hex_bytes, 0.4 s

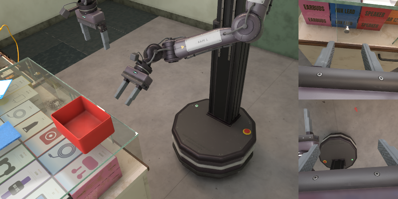R -250 491 911, 0 100 0, -72 0 70, 110. L -168 660 764, -60 50 -62, -72 -1 69, 50. Camera 1552, -7 66 75, 99 10 0

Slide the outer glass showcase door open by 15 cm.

done
